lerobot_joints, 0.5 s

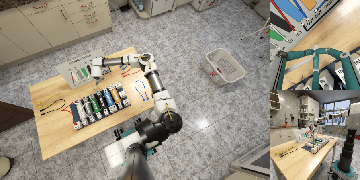R joints 85 18 -100 79 -109 63 46, 632 63 99, 32 12 -94, -88 -34 -35, 2, tips 0 -9 200, 8 4 201, -2 4 200. Torso joints 384. Base. Camera 47 -29 1123, 32 -16 -93, -44 -90 0
{"j1.pos": 85.4, "j2.pos": 17.5, "j3.pos": -99.8, "j4.pos": 78.6, "j5.pos": -108.5, "j6.pos": 63.0, "j7.pos": 46.2, "grip.pos": 1, "thumb_x.pos": 0.0, "thumb_y.pos": -8.6, "thumb_z.pos": 200.1, "index_x.pos": 8.0, "index_y.pos": 3.6, "index_z.pos": 200.8, "middle_x.pos": -2.4, "middle_y.pos": 4.2, "middle_z.pos": 199.5, "t1.pos": 383.5, "forward.pos": 0.0, "left.pos": 0.0, "turn_left.pos": 0.0}

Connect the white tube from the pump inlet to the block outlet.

{"j1.pos": 90.5, "j2.pos": 26.1, "j3.pos": -98.6, "j4.pos": 95.9, "j5.pos": -104.7, "j6.pos": 71.7, "j7.pos": 67.6, "grip.pos": 0, "thumb_x.pos": 0.0, "thumb_y.pos": 1.6, "thumb_z.pos": 196.9, "index_x.pos": -6.2, "index_y.pos": -3.4, "index_z.pos": 195.7, "middle_x.pos": 5.6, "middle_y.pos": -3.7, "middle_z.pos": 195.4, "t1.pos": 384.3, "forward.pos": -0.1, "left.pos": 0.0, "turn_left.pos": 0.0}
